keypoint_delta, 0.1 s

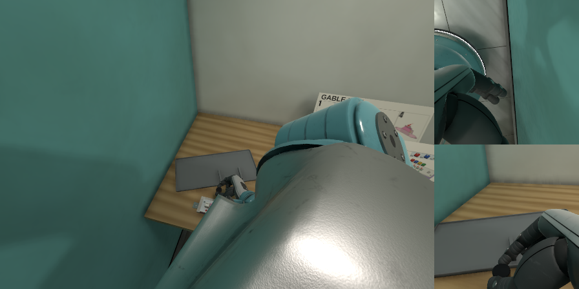R 8 626 339, -69 70 18, 25 0 97, 7, tips 15 31 124, 15 62 125, 7 44 63. L -284 716 -185, -38 24 89, -12 -97 21, 96, tips 15 12 123, 21 -106 124, 4 -106 125. Base. Head -58 48. Camera 695, 0 74 67, 100 0 0

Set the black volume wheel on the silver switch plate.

R533505457501499508497499493t501511497i502491498m500500500 L500500500 E501500
